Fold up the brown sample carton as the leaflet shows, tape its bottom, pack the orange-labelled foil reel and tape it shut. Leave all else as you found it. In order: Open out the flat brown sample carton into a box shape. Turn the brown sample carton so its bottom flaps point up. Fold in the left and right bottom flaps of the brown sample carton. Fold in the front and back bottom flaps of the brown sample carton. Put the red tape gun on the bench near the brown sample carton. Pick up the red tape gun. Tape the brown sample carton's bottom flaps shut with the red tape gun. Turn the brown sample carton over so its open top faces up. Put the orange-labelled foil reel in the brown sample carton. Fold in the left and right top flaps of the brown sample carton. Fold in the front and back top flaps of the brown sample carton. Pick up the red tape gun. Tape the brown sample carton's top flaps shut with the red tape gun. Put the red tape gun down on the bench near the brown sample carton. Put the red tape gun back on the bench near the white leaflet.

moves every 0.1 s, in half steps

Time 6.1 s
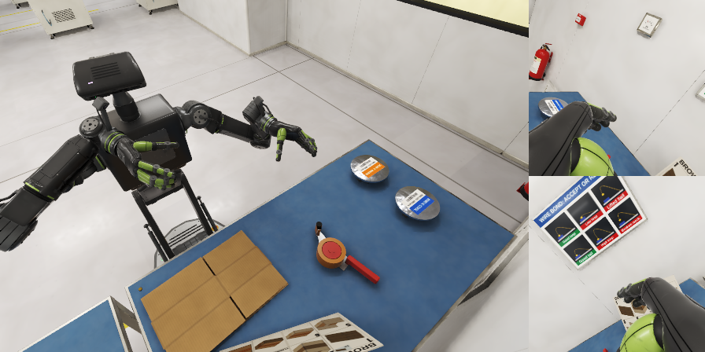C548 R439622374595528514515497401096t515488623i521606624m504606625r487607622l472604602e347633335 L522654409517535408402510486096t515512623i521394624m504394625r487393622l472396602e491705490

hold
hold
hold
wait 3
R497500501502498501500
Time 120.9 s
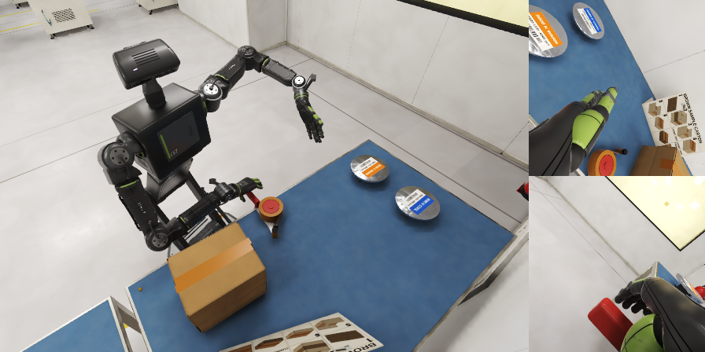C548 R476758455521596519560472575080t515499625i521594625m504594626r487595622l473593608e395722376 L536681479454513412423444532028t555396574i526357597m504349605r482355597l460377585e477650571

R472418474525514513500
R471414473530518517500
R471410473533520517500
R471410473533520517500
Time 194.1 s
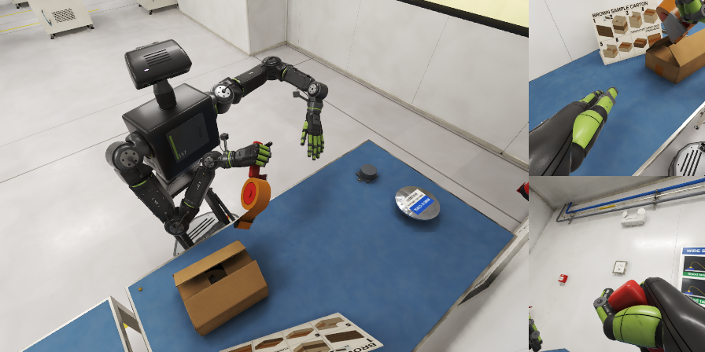C548 R504671424592539505539413469000t552568593i519533576m506531576r492525576l481528579e407729397 L534696470456590495471491595030t555396575i527356596m505347602r482355598l460378585e506656556

R479442414516528479500e500500503
R475446414516528479500e500500500
R472448414514528481500e507492468
R467450413514526481500e508478439
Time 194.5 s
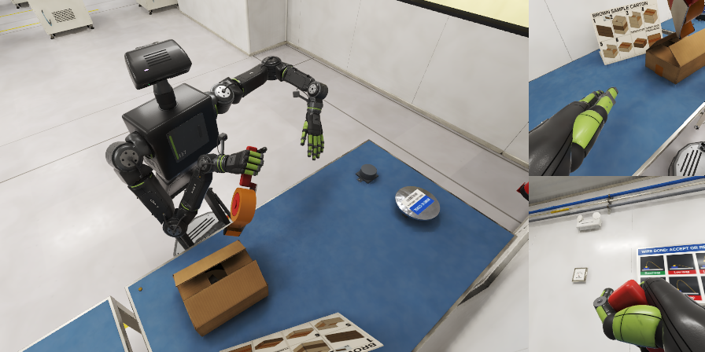C548 R499659404597524490517415451000t552568593i519533576m506531576r492525575l481528579e407729395 L534696470456590495471491595030t555396575i527356596m505347602r482355598l460378585e506656556

R463452412514526481500e505470424
R459456412513526482500e501464418
R456458412512524484500e497460418
R452460414513524482500e493464430
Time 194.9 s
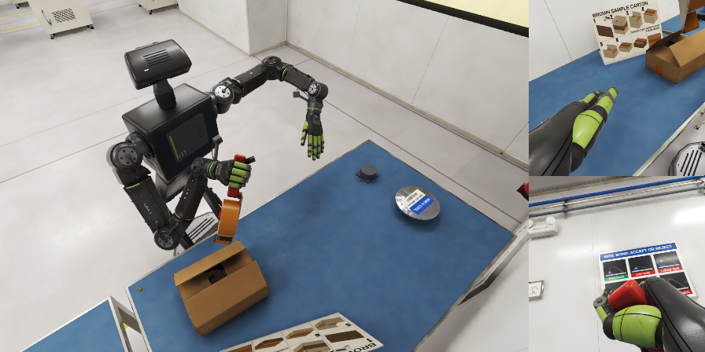C548 R490650384596512475494421439000t552568593i519533576m506531576r492525575l481528579e406722378 L534696470456590495471491595030t555396575i527356596m505347602r482355598l460378585e506656556

R448464416515524484500e490478457 L497496500
R447468418514524485500e488498489
R444470418514522485500e489506502
R441472418514522485500e490504497
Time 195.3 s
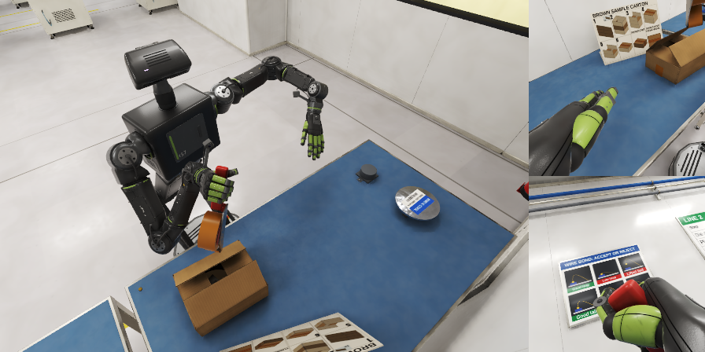C548 R479643365592503460473431433000t552568593i519533576m505531576r492525575l481528579e403720374 L534696470456590495471491595030t555396575i527356596m505347602r482355598l460378585e506656556

R438476419514524485500e489500492
R435478419514524485500e487500488
R433480420514522485500e487498488
R430482423515522484500e487498488
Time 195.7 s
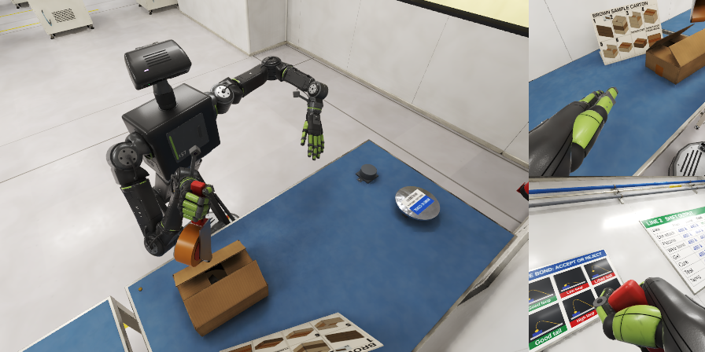C548 R466639349585497447456442432000t552568593i519533576m505531576r492525575l481528579e400720372 L534696470456590495471491595030t555396575i527356596m505347602r482355598l460378585e506656556

R429486425515522484500e487496488
R426488425514522485500e484496488
R425492427514522485500e486496489
R421494429515522484500e486496489
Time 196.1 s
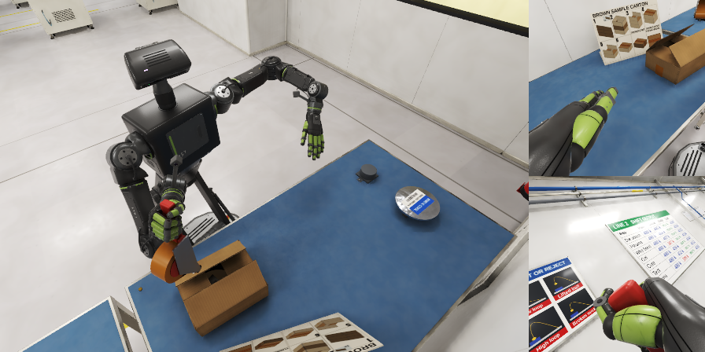C548 R448637329573493432436458435000t552568593i519533576m505531576r492525575l481528579e396720369 L534696470456590495471491595030t555396575i527356596m505347602r482355598l460378585e506656556

R421496431515522484500e488498489
R420500433514522485500e488496489
R422502437514520485500e488496489
R432502447514518488500e492494491
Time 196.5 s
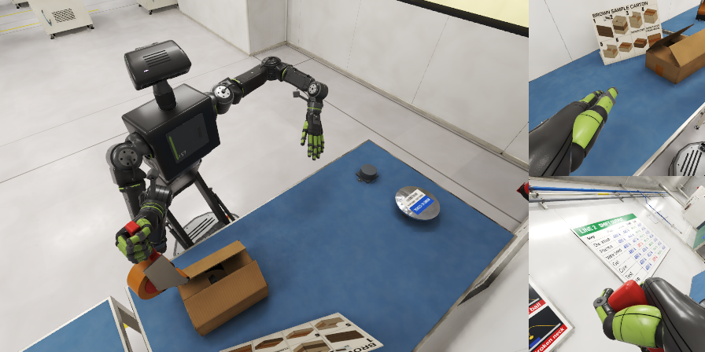C548 R431637314561492421423474442000t552568593i519533576m505531576r492525575l481528579e393719367 L534696470456590495471491595030t555396575i527356596m505347602r482355598l460378585e506656556

R450500463509514492500e496494495
R473498482505508496500e501500496
R491498496503502500500e502498497
Re502498497
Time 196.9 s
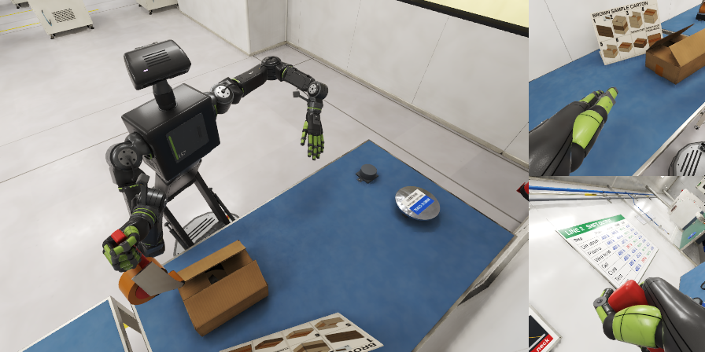C548 R427638311557493418419478445000t552568593i519533576m505531576r492525575l481528579e392719367 L534696470456590495471491595030t555396575i527356596m505347602r482355598l460378585e506656556

hold
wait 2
R496498502502500501500
hold
hold
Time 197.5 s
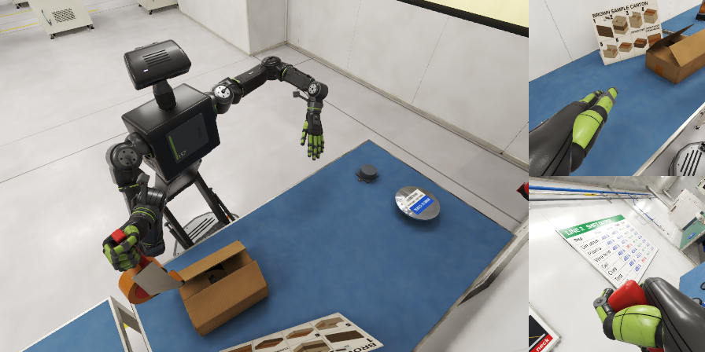C548 R427638311557493418419478445000t552568593i519533576m505531576r492525575l481528579e392719367 L534696470456590495471491595030t555396575i527356596m505347602r482355598l460378585e506656556

Rt494508496i501502497m500503498r499503499l500503500
Rt492507497m500501496r500501496l501499495
Ri500501497
R497496500502500501500t494507496l502498494
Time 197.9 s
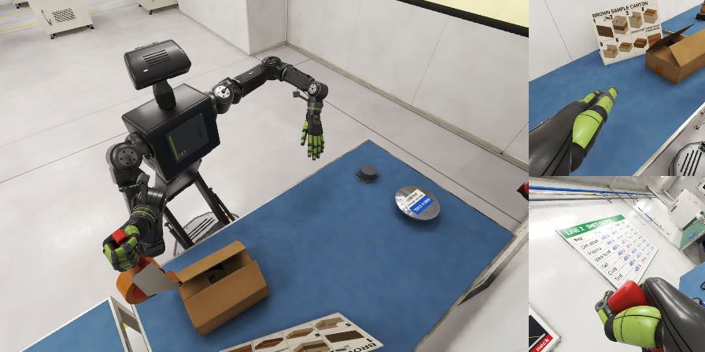C548 R427638311557493418419478445000t547567595i520534575m505532576r491527574l481528576e392719367 L534696470456590495471491595030t555396575i527356596m505347602r482355598l460378585e506656556

Rr500501497l502500495
Rt498508494
Rt500509493l501500496
hold
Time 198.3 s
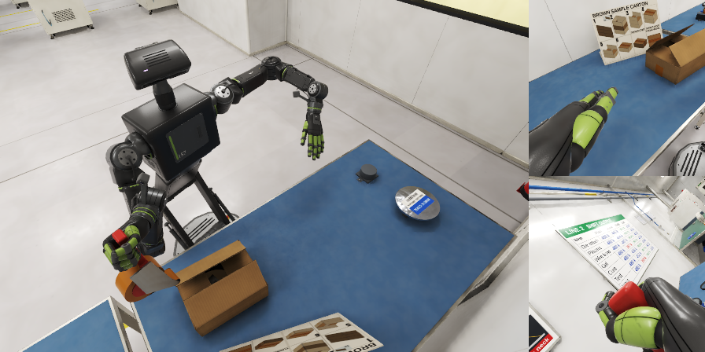C548 R427638311557494418419478445000t548567595i519534575m505532575r491527574l481528573e392718366 L534696470456590495471491595030t555396575i527356596m505347602r482355598l460378585e506656556

hold
R493500500502502501500 L480502480497502498500
R491500498 L460506457495502494500
R489502494502504501500 L444508438494504491500
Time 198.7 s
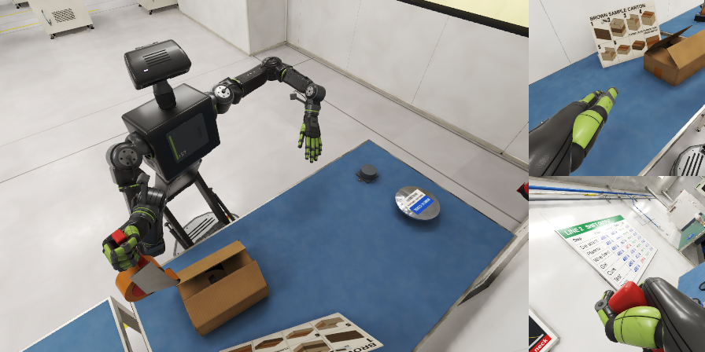C548 R426638311557494418419478446000t549567595i519534575m505532575r491527574l481528573e392719367 L532697467457590494471493596030t555396575i527356596m505347602r482355598l460378585e506656555

R488502493 L435510429493504490500
R488502493499504502500 L433512425493504490500
R486502495499506502500 L433510425490504490500
R486502495502506501500 L435510424490504490500
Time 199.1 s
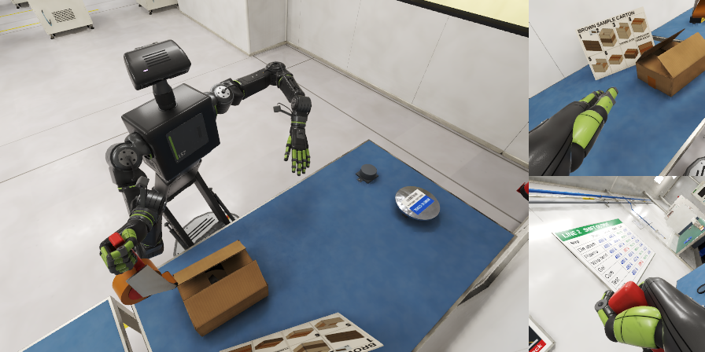C548 R424639309554493416417477449000t549567595i519534575m505532575r492527574l481528573e391720367 L517700449465593490475501597030t555396575i527356596m505347602r482355598l460378585e511661550

R488502496502504501500 L435510427491504488500e535532454
R488502496502504501500 L436510425491504488500e538530446
R486502495500504500500 L436510425491502488500
R486502495500506500500 L435510424490502490500
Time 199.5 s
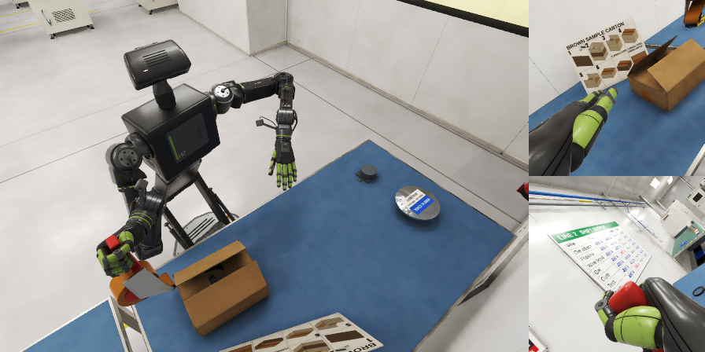C548 R422640308551493414416477451000t549567595i519534575m505532575r492527574l481528573e389720368 L504703432472595485478509597030t555396575i527356596m505347602r482355598l460378585e519668537

R488502496 L435512424490504490500
R491502496500504503500 L436512425491504488500
R490500497500504503500 L436510425491504488500
R488500496502504501500 L437510423491504488500
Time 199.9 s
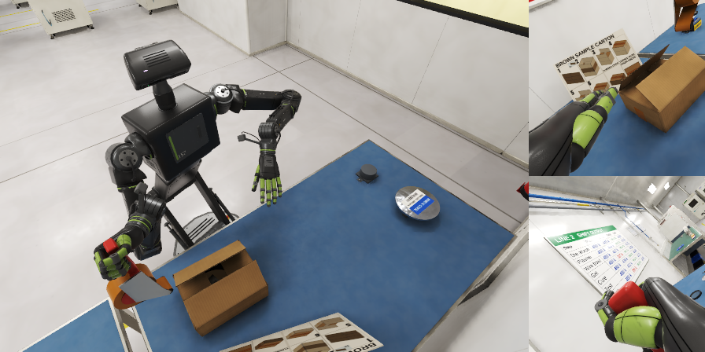C548 R420641306548493413414476455000t549567595i519534575m505532575r492527574l481528573e388721368 L490706414479596480482516597030t555396575i527356596m505347602r482355598l460378585e525679516

R488502496500504500500 L439510424491502488500
R490502497500504500500 L438510426490502490500
R491502498502504501500 L436510425490504490500
R492502497502504501500e491500498 L439510424491504488500
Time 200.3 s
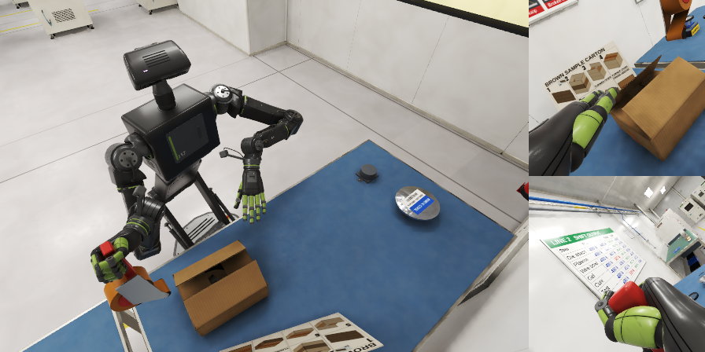C548 R417642305545493411413477457000t549567595i519534575m505532575r492527574l481528573e387721369 L477709396486596475487523596030t555396575i527356596m505347602r482355598l460378585e524689492

R491502496502504501500e490500497 L439510422491504488500
R488502493500506503500e490502497 L448514419490504490500
R485504494499506502500 L459522414490504490500
R483508490500508500500 L474530411491504488500e464514428
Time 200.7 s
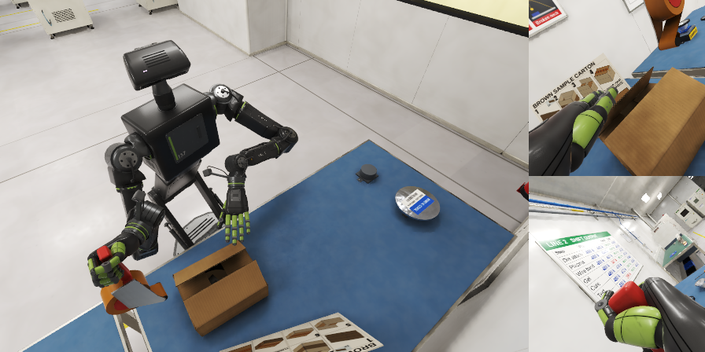C548 R415644303542493409411476461000t549567595i519534575m505532575r492527574l481528573e385722369 L465713377493595469492530595030t555396575i527356596m505347602r482355598l460378585e516694471

R481512486502508501500 L485534409491504488500e466510439
R482516484500508503500 L494536408492504491500e462510444
R484522485499506502500 L496540412492504491500e460512450
R486542489500504500500 L496552439492502494500e466520469
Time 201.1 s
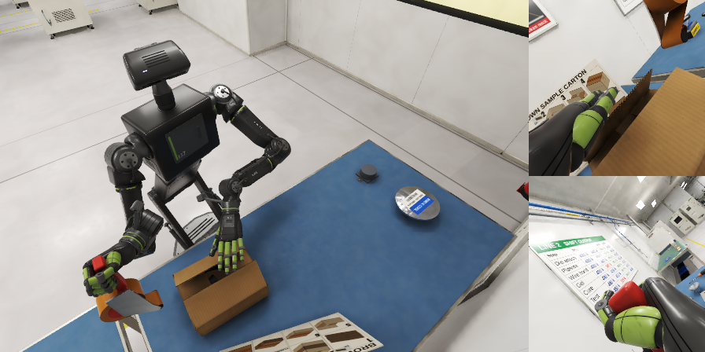C548 R411648299537493407409475466000t549567595i519534575m505532575r492527574l481528573e381724372 L463720359498594465497535594030t555396575i527356596m505347602r482355598l460378585e508696458

R488560493502504501500 L497562470494502495500
R491574498e465530554 L498568496497500498500
R497582500e462526557 L498568509
R500578503e469522552 L496564512
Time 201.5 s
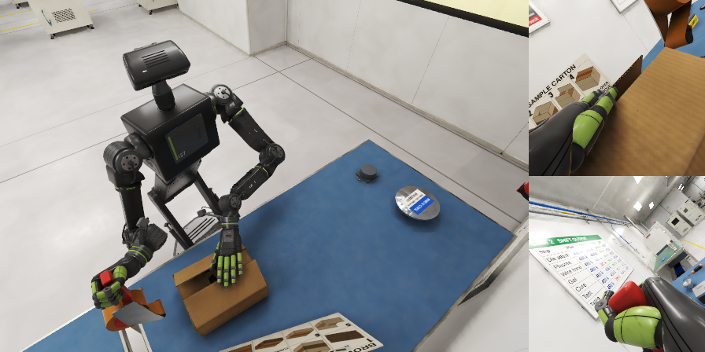C548 R408665297535493407409475467000t549567595i519534575m505532575r492527574l481528573e373730383 L462736353501593462499538593030t555396575i527355595m505347602r482355598l460378585e503703458

R504568505e479518544 L499558512i499502502
R508560506e487514538 L497558510t503501501
R510554507e490510533 L501554508i499502503
R513536510e499508522 L500546507
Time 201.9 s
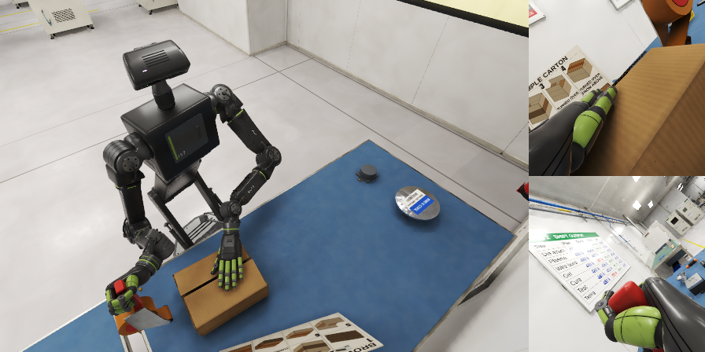C548 R410680297535493407409476468000t549567595i519534575m505532575r492527574l481528573e370733392 L461747354500592461499539592030t555395574i527354594m505346601r482355598l460377585e499709461

R516520512e503506512 L502538507i500504505
R511506508 L504526505i500503503
Lt503502502i500502502
Li500503503m499502503
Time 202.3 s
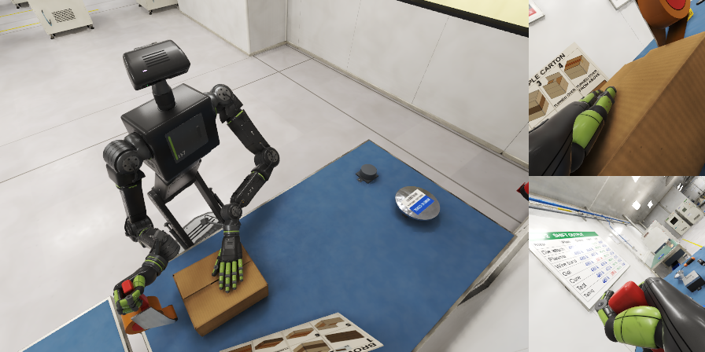C548 R412683299535493407409476468000t549567595i519534575m505532575r492527574l481528573e370734394 L461751354500592460499540592030t554395573i527355595m505345600r482354596l460377585e498711462

Lt503503502m499503503
Lt503503502i499504504m499502502r500502502
R500496503 Li499504504r500502503
R502496504 Lm499503504
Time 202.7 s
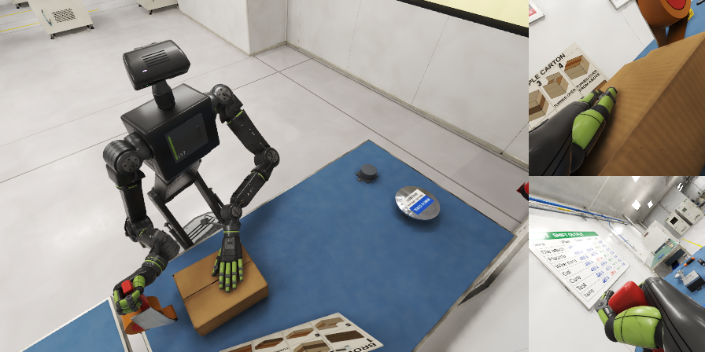C548 R412683299535493407409476468000t549567595i519534575m505532575r492527574l481528573e370734394 L461751354500592460499540592030t555396574i527356596m505345600r482354596l460377585e498711462

Lt505503502i499504505m499504504
R502496504 Lt506503502i499503504r500501501
Li499504505r500501501
Lt504502501m499504504
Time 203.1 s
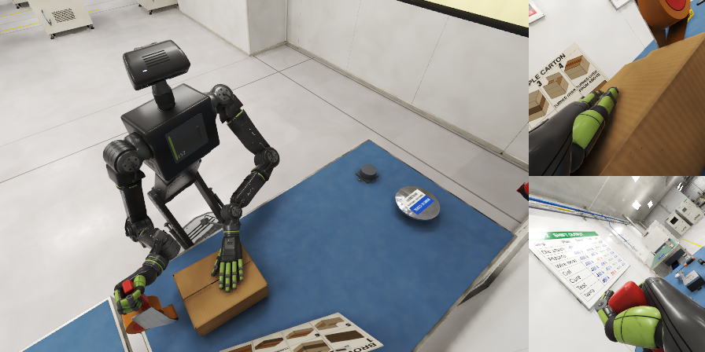C548 R412683299535493407409476468000t549567595i519534575m505532575r492527574l481528573e371734394 L461750354500592460499540592031t557397575i527356597m504346601r482354597l460377585e498711462

Lt502501501i499504504m499504505r500502501
R508496509 Lt501501501
R527496520502504501500 Lm499505505r501503503
R540496527 Lt502502501m500504505r501503503
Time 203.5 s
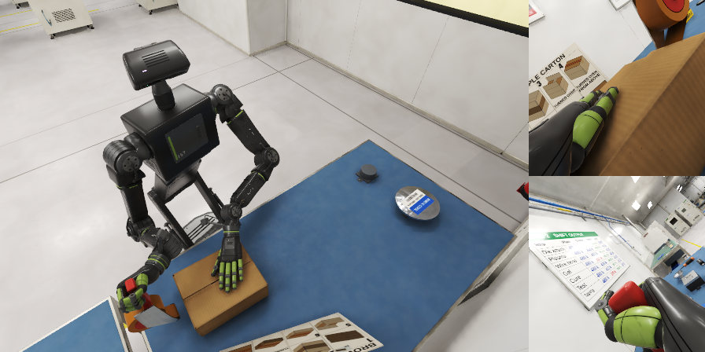C548 R414683300535493406408476468000t549567595i519534575m505532575r492527574l481528573e374734394 L461750354500592460499540592030t556397575i526357597m504346601r482355596l460377585e498711462

R541496526502504501500e530502500 Lt502501501
R535496524e512496487 Lt501501501m500505505r501503504
R530496520e505496484
R528496519e513498492
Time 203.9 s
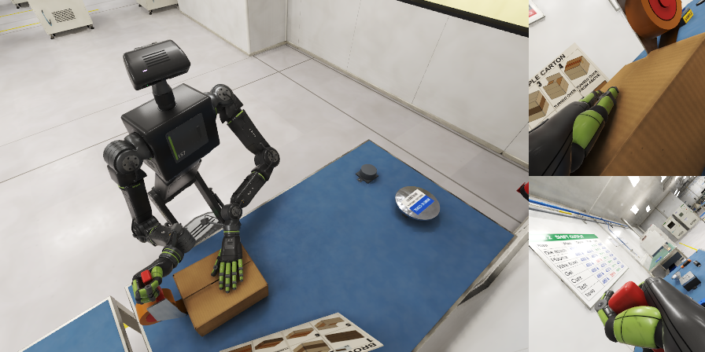C548 R422683305532493406408475470000t549567595i519534575m505532575r491528574l481528573e377734393 L461750354500592460500540592030t556397575i527357597m504347601r483355598l460377585e498711462

R530496520e518500496 Li500503504m500505506r500502503
R524498518502500497500e515498494 Lm500504505
R514498511 Lt500500501m500505506r500502502
R506488505 Lr501503503
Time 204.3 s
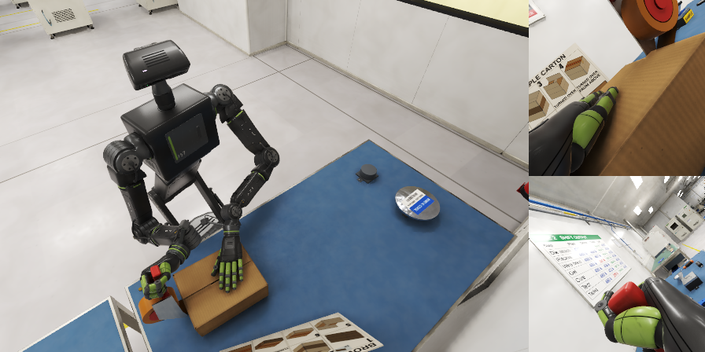C548 R427683308533493406409473470000t549566595i519534575m505533576r491528574l481528574e378734392 L461750354500592460499540592030t556396575i527357597m504346602r482355598l460377585e498711462

R502472504 Li500503503
R502460504 Lt502501500i500502503r500502502
R502454504 Lt501501501
R502456504 Lt500501501i500502502
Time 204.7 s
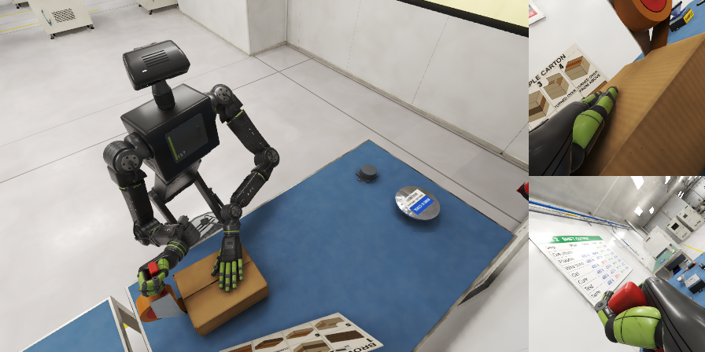C548 R427676308533493406409472470000t549566595i519534575m505533576r491528575l481528574e381733389 L461750354500591460500540591030t556396574i527357597m504347602r482355598l460377585e498711462

R504458505 Li500502502
R502462504
R497466500e525492484 Lt500500501m500505505
R494476501e517494488 Li500502502
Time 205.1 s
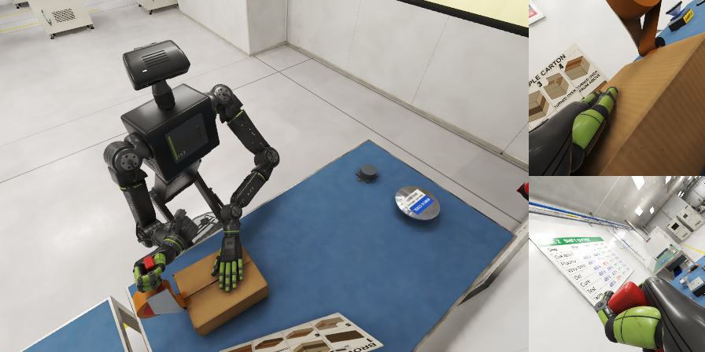C548 R427669308533493406409473470000t549566595i519534575m505533575r491528574l481528574e385731386 L461750354500592460500540592030t556396574i527357597m504347602r482355598l460377585e498711462

R496488502e514496495
Lr501502502
hold
Lt500501502
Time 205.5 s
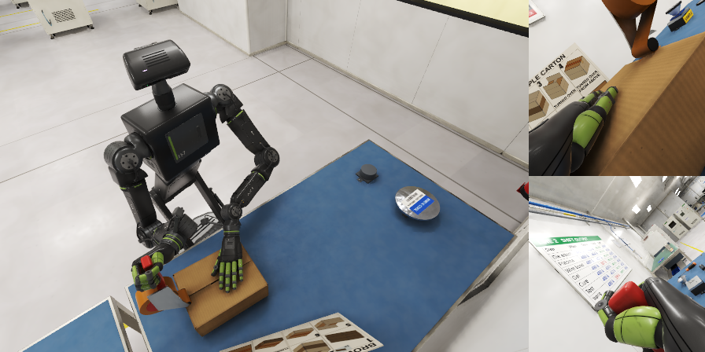C548 R427667308533493406408475470000t549567595i519534575m505532575r492527574l481528573e386731385 L461750354500592460500540592029t556396574i527356597m504346601r483355597l460377585e498711462

R499498502 Lm500505506
R499506502 Lt500501502
R500510503 Lr500502502
R502506504
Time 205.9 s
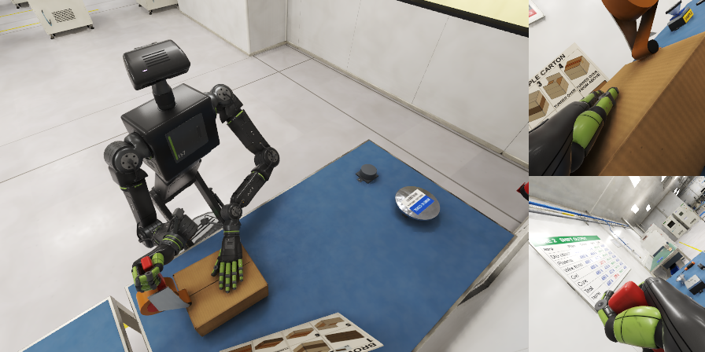C548 R426669308532493406408476470000t549567595i519534575m505532575r492527574l481528573e386731386 L461751354501592460500540592031t556397575i527356596m504346601r483355597l460377585e498711462

R504500505 Lt499500500
R505498506 Lt499499499i500503503r500503503
R508500506500500500500 Lr500503504
R511500508
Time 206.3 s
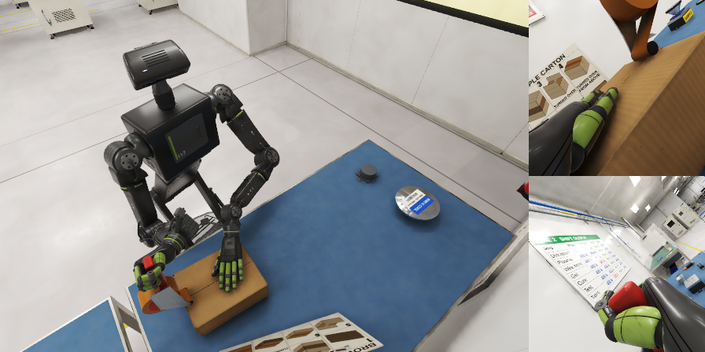C548 R428669308533494406408476470000t549567595i519534575m505532575r492527574l481528573e387731387 L461751354501592460500540592030t556396575i527356596m504346601r482355597l460377585e498711462

R516500512
R521498516 Lt501500499
R528500519 Lm500506506
R533500522
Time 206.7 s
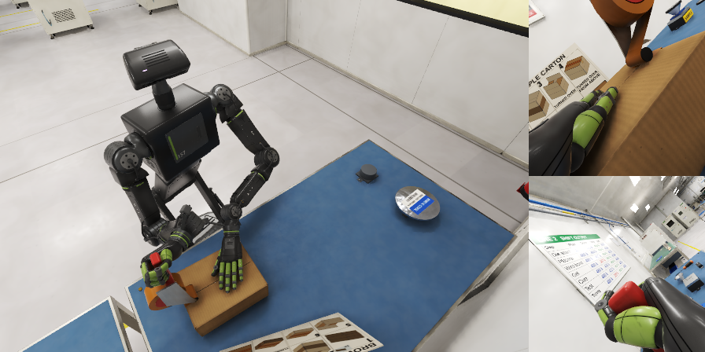C548 R431669310532494406408476470000t549567595i519534575m505532575r492527574l481527573e391731388 L461751354501592460500540592030t556396574i527356596m504346601r482355597l460377585e497711462

R538500523 Lt499500500m500506507
R538500523 Lt499500500m500507507
R538498523 Li500503504
R536500525 Lm500506506
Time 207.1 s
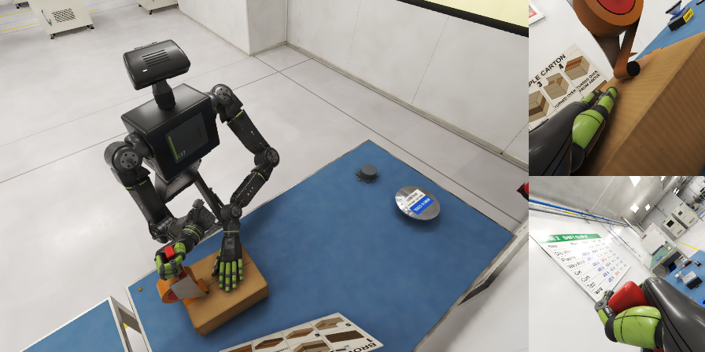C548 R440669316532495406408476470000t549567595i519534575m505532575r492527574l481527573e397731390 L461751354501592460500540592030t555396574i527356596m504346601r482355597l460377585e497711462

R528500519 Lm500507507
R514500511
Li500503503
hold
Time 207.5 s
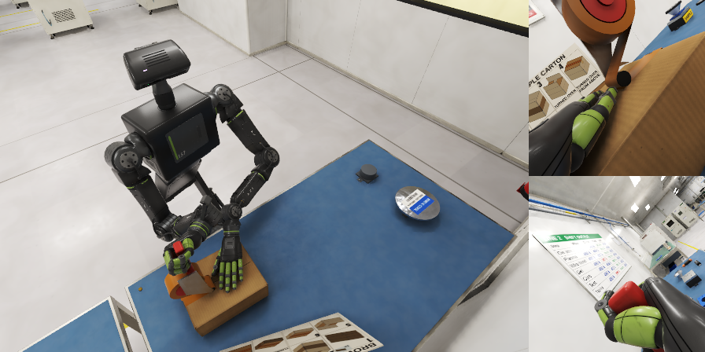C548 R444669318532495406408476470000t549567595i519534575m505532575r492527574l481527573e400730392 L461750354501592460500540592030t555396574i527356597m504347602r482355597l460377585e497711462

hold
R499480502e496492475
R499458502e500482453 Lm500507508
R498434503e510470437
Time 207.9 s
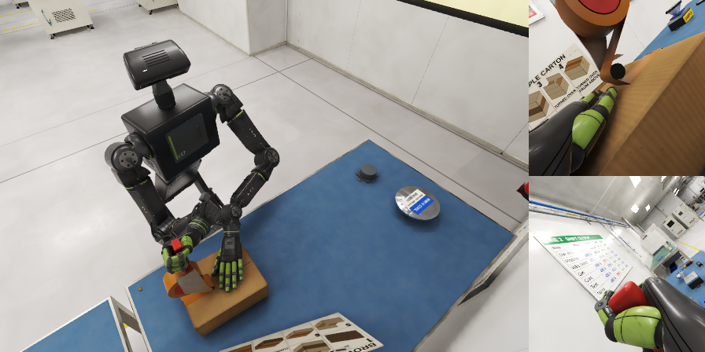C548 R444665318532494406408476470000t549567595i519534575m505532575r492527574l481527573e400728387 L461750354501592460500540592030t555396574i527357597m504347602r482355598l460377585e497711462

R500422503e518458426
R508410499503498502500e530446423
R520412493508492506500e540438430
R552446481516478515500e537446450
